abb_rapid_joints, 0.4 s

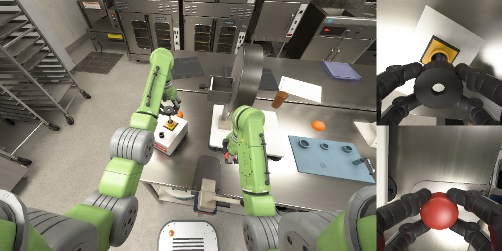R joints -2 -44 90 72 109 161 -70, 399 -188 161, 0 0 -100, -100 0 0, 15, tips 19 -15 146, 18 15 146, -18 17 145, -18 -17 145. L joints -12 25 66 22 60 -148 158, 606 89 235, 0 0 -100, -6 -100 0, 33, tips 19 24 146, 18 -25 146, -18 -24 146, -18 22 146. Torso joints 822. Base. Head 0 53. Camera 108 -1 770, 60 0 -80, -1 -100 0
T_ROB_R: MoveAbsJ [-1.9,-44.0,89.6,71.8,108.7,160.7,-69.6], vmax, fine, tool0;
T_ROB_R: g_MoveTo 14.6;
T_ROB_R: Set_thumb [18.7,-15.1,145.9];
T_ROB_R: Set_index [18.4,15.5,145.7];
T_ROB_R: Set_middle [-18.4,17.2,145.4];
T_ROB_R: Set_ring [-18.4,-17.1,145.3];
T_ROB_L: MoveAbsJ [-11.7,25.2,65.6,21.8,59.9,-147.9,158.3], vmax, fine, tool0;
T_ROB_L: g_MoveTo 32.7;
T_ROB_L: Set_thumb [18.7,23.6,145.7];
T_ROB_L: Set_index [18.4,-25.1,145.8];
T_ROB_L: Set_middle [-18.4,-23.6,145.9];
T_ROB_L: Set_ring [-18.4,21.8,146.2];
Set_torso [821.7];
Set_base [0.0,0.0,0.0];
Set_head [-0.5,52.8];

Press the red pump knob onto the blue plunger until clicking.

T_ROB_R: g_MoveTo 0.0;
T_ROB_R: Set_thumb [16.8,1.0,137.9];
T_ROB_R: Set_index [23.4,-4.5,137.7];
T_ROB_R: Set_middle [-14.4,-8.8,132.5];
T_ROB_R: Set_ring [-14.4,6.9,135.4];
T_ROB_L: MoveAbsJ [-11.9,23.3,63.7,24.3,57.6,-145.0,156.2], vmax, fine, tool0;
T_ROB_L: g_MoveTo 17.9;
T_ROB_L: Set_thumb [17.3,-1.1,135.2];
T_ROB_L: Set_index [24.4,11.9,127.8];
T_ROB_L: Set_middle [-12.4,11.4,128.9];
T_ROB_L: Set_ring [-12.4,-11.2,131.2];
Set_base [-0.1,0.0,0.0];
